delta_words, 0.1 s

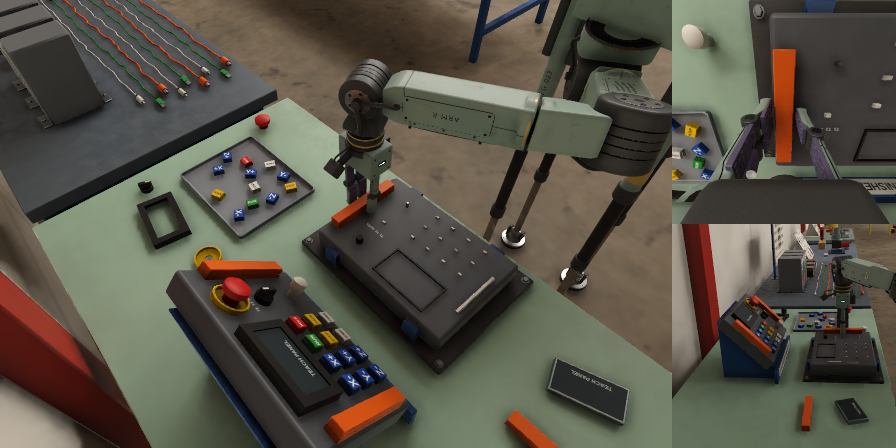R 34 643 592, 0 100 0, 65 0 -76, 30. Base. Camera 716, -3 77 63, 100 3 0

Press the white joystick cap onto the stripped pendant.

R up 4 tipaway 0 open 6
